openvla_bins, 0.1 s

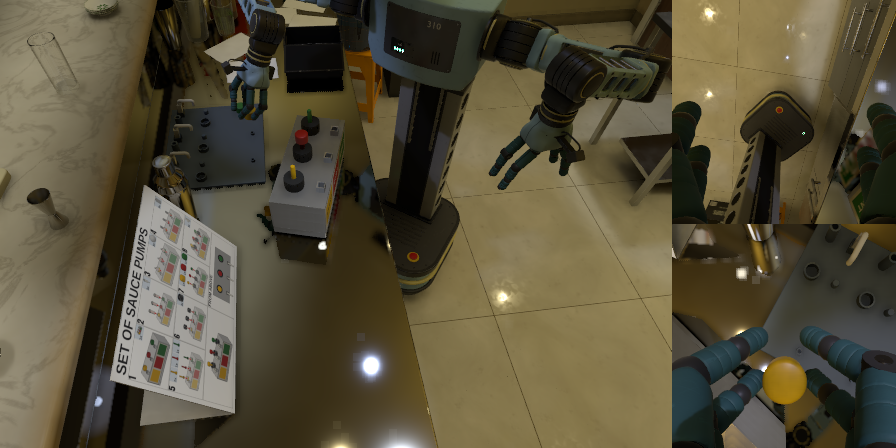R -238 -296 1199, -35 74 57, -58 -65 49, 21, tips 18 -19 131, 19 19 131, -19 23 132, -19 -22 132. L 382 -106 910, 0 60 80, -96 22 -16, 112, tips 19 66 131, 19 -66 131, -19 -66 131, -19 66 131. Base. Camera 1000, 0 -60 -80

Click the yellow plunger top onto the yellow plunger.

138 138 116 128 128 128 48 128 128 128 128 128 128 128 127 128 128 129 127 128 128 128 128 128 128 255 128 128 128 128 128 128 128 128 128 128 128 128 128 128 128
